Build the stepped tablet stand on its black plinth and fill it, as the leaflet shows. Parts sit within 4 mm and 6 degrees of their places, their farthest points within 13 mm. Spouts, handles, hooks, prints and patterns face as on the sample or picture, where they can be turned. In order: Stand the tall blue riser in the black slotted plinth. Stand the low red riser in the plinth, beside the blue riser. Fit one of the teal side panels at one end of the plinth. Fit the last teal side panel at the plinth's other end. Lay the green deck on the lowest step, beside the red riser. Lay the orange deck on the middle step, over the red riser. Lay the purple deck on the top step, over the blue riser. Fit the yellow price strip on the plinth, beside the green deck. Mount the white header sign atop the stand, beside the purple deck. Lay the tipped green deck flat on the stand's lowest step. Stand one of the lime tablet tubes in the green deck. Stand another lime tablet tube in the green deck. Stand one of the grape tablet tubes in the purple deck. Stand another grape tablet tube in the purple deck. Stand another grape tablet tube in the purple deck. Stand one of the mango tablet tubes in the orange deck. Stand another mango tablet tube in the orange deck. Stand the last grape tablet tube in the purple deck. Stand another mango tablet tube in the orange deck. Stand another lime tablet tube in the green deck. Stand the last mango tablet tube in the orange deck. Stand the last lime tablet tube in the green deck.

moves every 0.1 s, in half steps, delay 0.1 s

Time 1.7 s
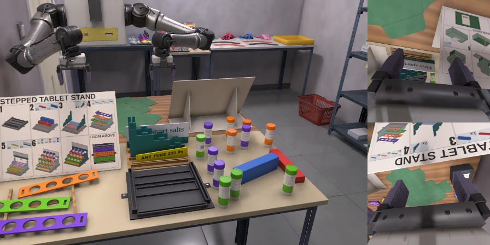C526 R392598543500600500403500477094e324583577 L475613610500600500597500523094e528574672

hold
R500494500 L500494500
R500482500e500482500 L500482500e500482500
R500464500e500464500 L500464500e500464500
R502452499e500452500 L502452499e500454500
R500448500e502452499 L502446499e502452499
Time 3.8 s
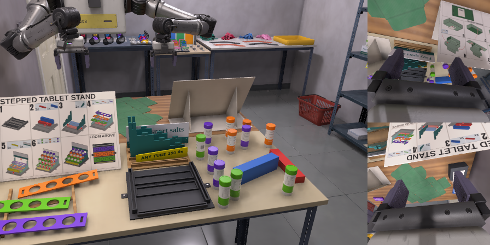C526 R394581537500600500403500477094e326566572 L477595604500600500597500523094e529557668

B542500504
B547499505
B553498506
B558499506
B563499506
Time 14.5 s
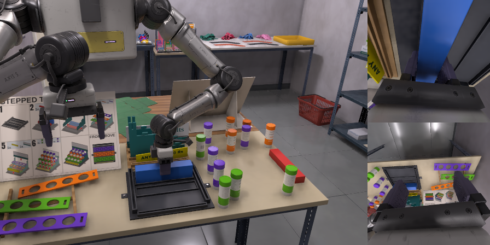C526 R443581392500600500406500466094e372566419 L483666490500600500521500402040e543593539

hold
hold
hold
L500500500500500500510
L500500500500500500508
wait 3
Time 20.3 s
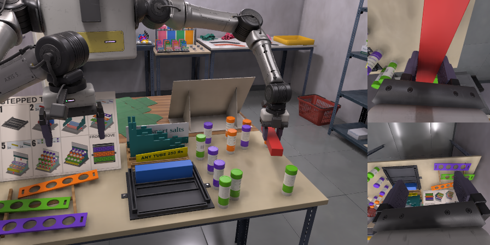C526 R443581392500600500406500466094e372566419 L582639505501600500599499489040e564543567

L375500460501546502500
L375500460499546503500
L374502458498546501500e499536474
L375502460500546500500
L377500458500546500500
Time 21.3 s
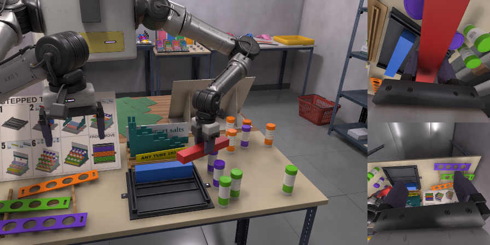C526 R443581392500600500406500466094e372566418 L516640483500600500557500418040e560566550

L390508464500540500500
L406520470500534500500
L434550478500526500500
L453582484500518500500
L463602489501514502500
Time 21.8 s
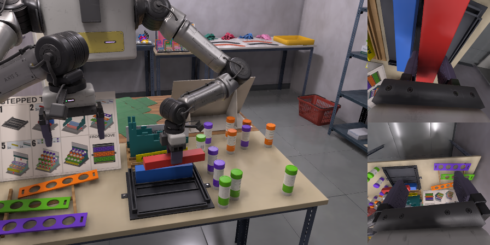C526 R443581392500600500406500466094e372566418 L492647475501600500529500404040e550584533

L470602492498510501500e460542481
L481578494498506501500
L491548497500504500500
L497522499500502500500
hold
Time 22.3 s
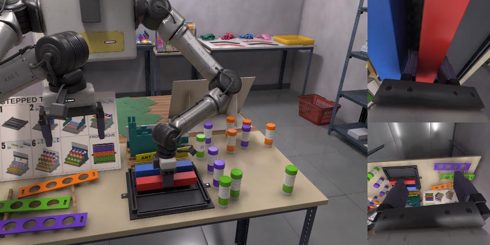C526 R443581392500600500406500466094e372566418 L486667473500600500521500402040e540594528

hold
hold
L502500499
L503504498
L502508496
L501508497
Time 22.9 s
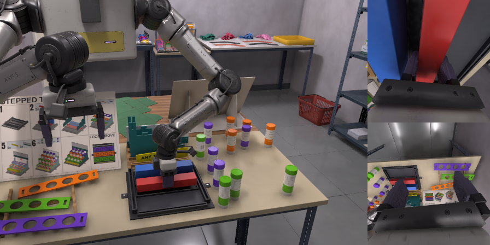C526 R443581392500600500406500466094e372566418 L487668473500600500522500402040e540594529

L500508500
L500510500
L500510500
L500510500
L500508500
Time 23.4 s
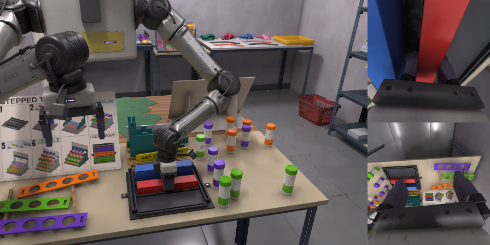C526 R443581392500600500406500466094e372566418 L487671473500600500522500402040e539595528

L500508500
L500508500
L500506500
hold
hold
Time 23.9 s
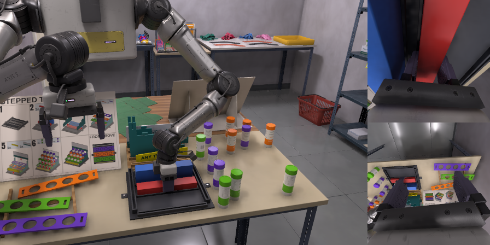C526 R443581392500600500406500466094e372566418 L487672473500600500522500402040e539595528

L500500500
hold
hold
L500500500
L500500500500500500510
L500500500500500500509
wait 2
L500496500
L500484500
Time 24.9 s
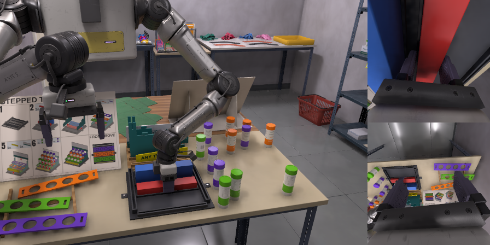C526 R443581392500600500406500466094e372566418 L487672473500600500522500402049e539595528

L502464499
L502434499
L500408500500500500511
L500390500
L500382500
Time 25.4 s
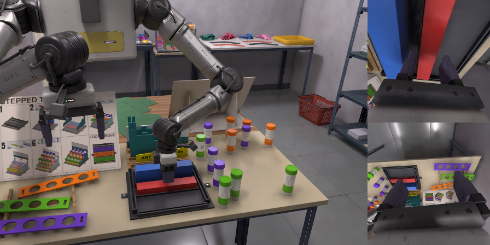C526 R443581392500600500406500466094e372566418 L487659473500600500522500402049e543591529

L500378500
L500378500
L500378500
L500378500
L500376500
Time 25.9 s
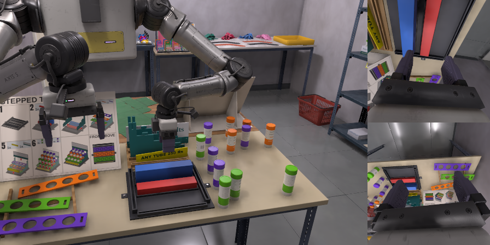C526 R443581392500600500406500466094e372566418 L487627473500600499522499402060e550581525

L497380499e517448457
L499390498e518434451
L500408500e519428458
L500436500e516442470
L500462500e508466483
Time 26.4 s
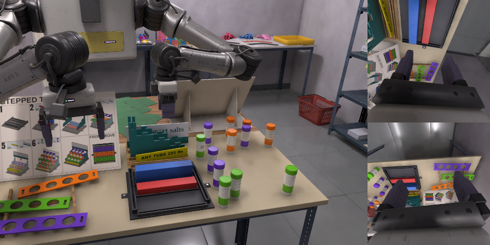C526 R443581392500600500406500466094e372566418 L487598473500600499522499402060e555567515

Le500488493
L500496500
hold
hold
B499500501
B497500507
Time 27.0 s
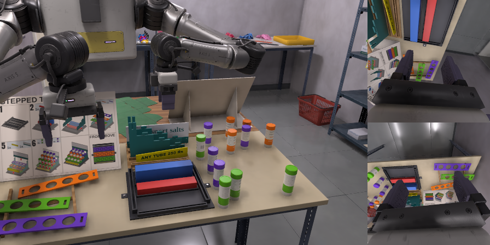C526 R443581392500600500406500466094e372566418 L487593473500600500522500402060e556562513

B494501517
B489502529
B485502539
B481503548
B478505556
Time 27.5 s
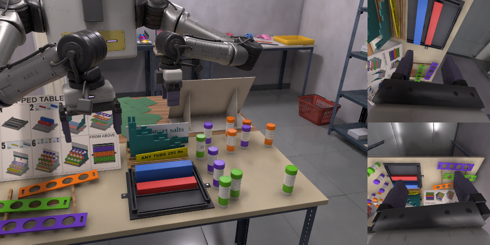C526 R453581399500600500409500459094e380566420 L490593483500600500529500404060e556562529

B474506563
B472508569
B470510575
B469512579
B468515581
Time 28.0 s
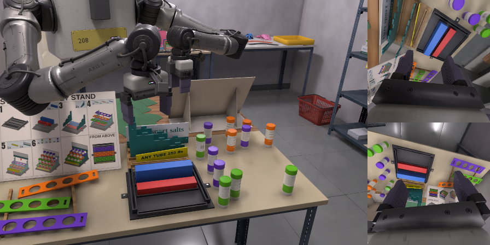C526 R481581426500600500421500439094e406566429 L498593516500600500551500414060e551562576

B469518582
B470519582
B472520581
B475521577
B477521573
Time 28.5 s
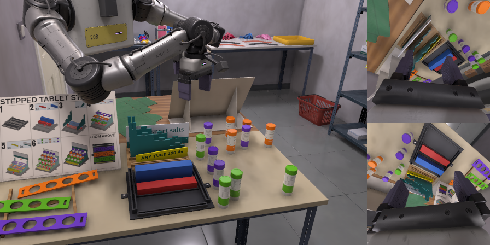C526 R511581471500600500443500418094e439566451 L501593562500600500574500433060e534562635

B480520567
B484518561
B487516553
B490514545
B493512535
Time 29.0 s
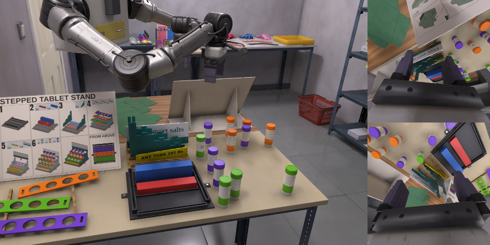C526 R529581513500600500464500407094e463566476 L497593599500600500588500453060e511562678

B495508525
L501500497 B497505514
hold
hold
hold
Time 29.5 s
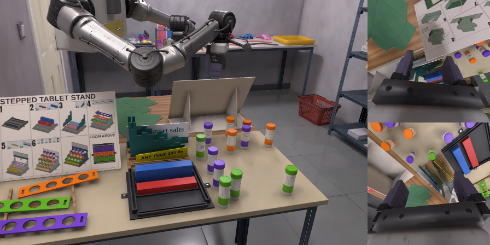C526 R533581528500600500472500404094e471566486 L494593611500600500592500460060e503562690

hold
hold
hold
hold
R494506499500490500460e496492488
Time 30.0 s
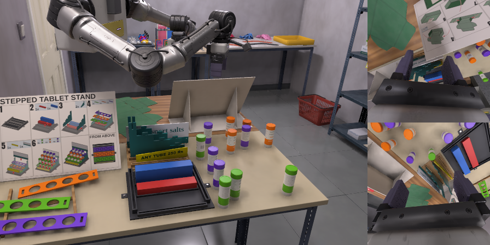C526 R533581527500600500472500404094e470566485 L495593610500600500592500460060e503562690

R488512501500480500460e492484474
R476522500500462500460e485472457
R464532501500444500500e478464447
R456538499500432500460e474462445
R452542501501428502460e471482454
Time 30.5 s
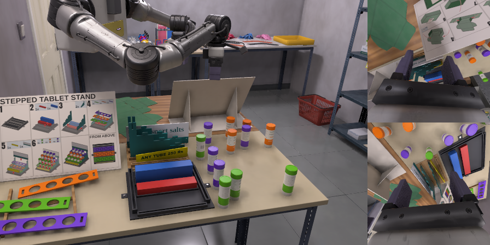C526 R529585527500600499498499400076e468560477 L495593610500600500592500460060e503562690

R452542501501426502466e473502468
R452542501501426502500
R454544500500426500500
R454544500500426500500
R452542501500426500500
